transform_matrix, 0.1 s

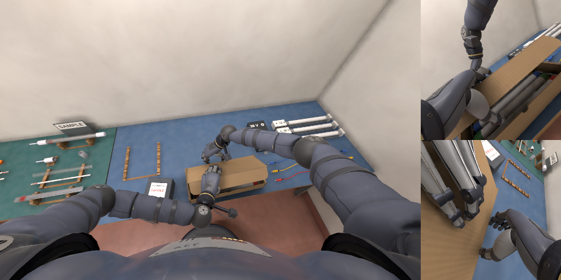R 499 -24 850, -1 -24 -97, -3 97 -24, 60, tips 17 9 124, 22 84 125, 4 84 125, -13 85 122, -27 87 109. L 371 -36 902, 39 -22 -89, -90 10 -42, 93, tips 15 7 124, 20 -100 126, 4 -101 126, -12 -99 121, -28 -97 106. Base. Head 0 56. Camera 122 0 1592, 56 0 -83, 0 -100 0
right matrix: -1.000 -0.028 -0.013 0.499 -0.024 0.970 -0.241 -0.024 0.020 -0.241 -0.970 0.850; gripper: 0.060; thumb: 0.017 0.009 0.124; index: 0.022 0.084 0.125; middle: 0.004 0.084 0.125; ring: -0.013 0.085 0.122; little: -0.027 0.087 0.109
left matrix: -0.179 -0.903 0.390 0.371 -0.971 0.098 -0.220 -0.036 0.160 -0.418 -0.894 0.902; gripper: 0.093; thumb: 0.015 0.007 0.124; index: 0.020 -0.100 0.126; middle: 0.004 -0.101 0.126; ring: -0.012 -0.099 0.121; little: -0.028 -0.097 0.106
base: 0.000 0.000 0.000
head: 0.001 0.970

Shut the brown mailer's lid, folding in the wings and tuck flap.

right matrix: -0.999 -0.021 -0.025 0.496 -0.015 0.974 -0.224 -0.023 0.030 -0.224 -0.974 0.844; gripper: 0.045; thumb: 0.030 0.016 0.124; index: 0.021 0.084 0.125; ring: -0.013 0.084 0.122; little: -0.027 0.086 0.109
left matrix: -0.166 -0.893 0.417 0.351 -0.975 0.086 -0.205 -0.040 0.147 -0.441 -0.885 0.917; thumb: 0.015 0.005 0.125; index: 0.021 -0.101 0.126; middle: 0.004 -0.100 0.126; little: -0.028 -0.098 0.106
base: 0.000 0.000 0.001
head: 0.001 0.968
